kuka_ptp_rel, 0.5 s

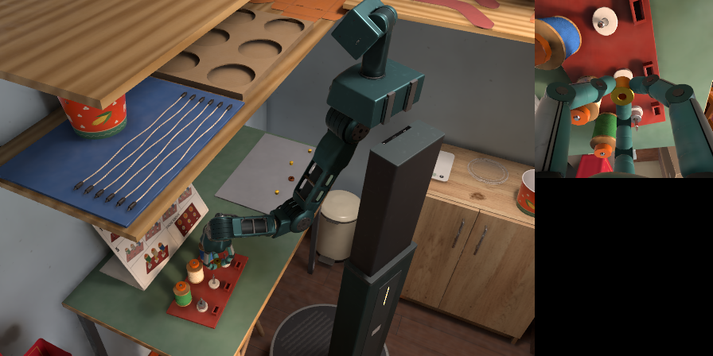R joints -78 22 91 -44 -110 -103, 235 383 987, 1 -1 -100, -96 28 -1, 19, tips 0 -19 152, 14 8 152, -16 9 152. Torso joints 818. Base. Camera -610 916 2223, 56 -50 -66, -66 -75 1

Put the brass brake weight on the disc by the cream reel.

PTP_REL {A1 -1.21, A2 3.09, A3 -6.57, A4 1.10, A5 2.07, A6 3.06}
GRIP(4.4)
SET_thumb({thumb_x 0.0, thumb_y 1.0, thumb_z -0.9})
SET_index({index_x 0.3, index_y 1.4, index_z 0.9})
SET_middle({middle_x 0.6, middle_y -1.0, middle_z -0.7})
